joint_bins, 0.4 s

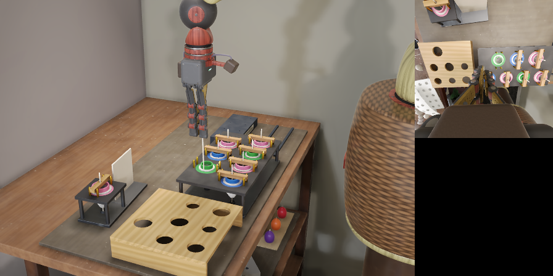R joints -18 14 40 93 0 34 18, 530 166 216, 0 0 -100, 0 -100 0, 1. Torso joints 419. Base. Camera 89 1158 687, 36 -84 -41, -92 -39 0

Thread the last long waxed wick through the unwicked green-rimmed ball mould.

102 134 128 122 97 130 148 0 128 128 128 128
